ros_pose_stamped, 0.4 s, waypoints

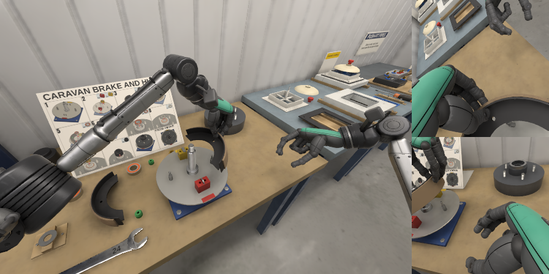R 436 -306 150, -21 68 -70, 96 28 -1, 39, tips 15 20 124, 23 74 126, 6 73 125, -10 40 66, -22 39 60. L 518 -111 190, -1 2 -100, -34 94 2, 1, tips 15 -39 124, 20 -56 124, 3 -54 125, -12 -51 122, -27 -53 109. Base. Head -8 32. Camera 151 -13 491, 76 -12 -64, -14 -99 2
right_pose: {position: {x: 0.4356, y: -0.3063, z: 0.1501}, orientation: {x: -0.554, y: -0.737, z: -0.228, w: 0.312}}
right_gripper: {position: 0.0386}
right_thumb: {thumb_x: 0.0151, thumb_y: 0.0199, thumb_z: 0.1244}
right_index: {index_x: 0.0234, index_y: 0.0737, index_z: 0.1258}
right_middle: {middle_x: 0.0065, middle_y: 0.0733, middle_z: 0.1254}
right_ring: {ring_x: -0.0098, ring_y: 0.0401, ring_z: 0.0659}
right_little: {little_x: -0.0216, little_y: 0.0392, little_z: 0.0597}
left_pose: {position: {x: 0.5178, y: -0.1111, z: 0.1904}, orientation: {x: 0.172, y: -0.985, z: -0.010, w: 0.004}}
left_gripper: {position: 0.0008}
left_thumb: {thumb_x: 0.0151, thumb_y: -0.0391, thumb_z: 0.1237}
left_index: {index_x: 0.0199, index_y: -0.0560, index_z: 0.1245}
left_middle: {middle_x: 0.0031, middle_y: -0.0538, middle_z: 0.1252}
left_ring: {ring_x: -0.0125, ring_y: -0.0508, ring_z: 0.1219}
left_little: {little_x: -0.0274, little_y: -0.0527, little_z: 0.1095}
base: {forward: 0.0000, left: 0.0000, turn_left: 0.000}
head: {pan: -0.145, tilt: 0.554}

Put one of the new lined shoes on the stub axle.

right_pose: {position: {x: 0.4351, y: -0.3060, z: 0.1500}, orientation: {x: -0.554, y: -0.737, z: -0.228, w: 0.312}}
right_gripper: {position: 0.0382}
right_thumb: {thumb_x: 0.0148, thumb_y: 0.0194, thumb_z: 0.1244}
right_middle: {middle_x: 0.0064, middle_y: 0.0730, middle_z: 0.1253}
right_ring: {ring_x: -0.0098, ring_y: 0.0401, ring_z: 0.0658}
right_little: {little_x: -0.0214, little_y: 0.0389, little_z: 0.0592}
left_pose: {position: {x: 0.5232, y: -0.1175, z: 0.1606}, orientation: {x: 0.172, y: -0.985, z: -0.004, w: 0.003}}
left_gripper: {position: 0.0000}
left_thumb: {thumb_x: 0.0137, thumb_y: -0.0593, thumb_z: 0.1147}
left_index: {index_x: 0.0197, index_y: -0.0452, index_z: 0.1205}
left_middle: {middle_x: 0.0044, middle_y: -0.0439, middle_z: 0.1203}
left_ring: {ring_x: -0.0125, ring_y: -0.0507, ring_z: 0.1219}
left_little: {little_x: -0.0273, little_y: -0.0527, little_z: 0.1095}
base: {forward: 0.0000, left: -0.0001, turn_left: 0.000}
